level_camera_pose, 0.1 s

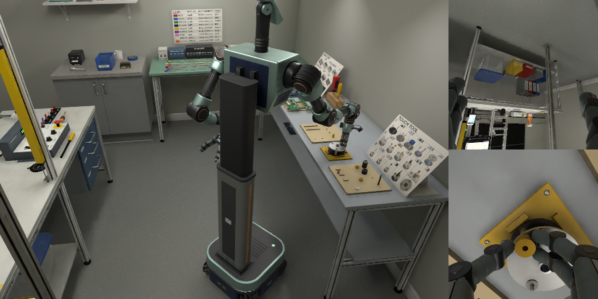R 733 1039 1690, 1 100 0, -50 0 -87, 20, tips 0 -19 146, 12 18 147, -12 18 146. L -103 1083 1639, -60 64 -47, 62 0 -79, 126, tips 0 75 145, 12 -74 147, -12 -74 147. Base. Camera 1964, 0 54 84, 100 1 0
R683760672501600500450500413020t500500500i500500500m500500500 L474771660440564453562500421126t500500500i500500500m500500500 B500500500

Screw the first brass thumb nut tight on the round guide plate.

R683760673500600500452500413023t500498499i500502499m500501500
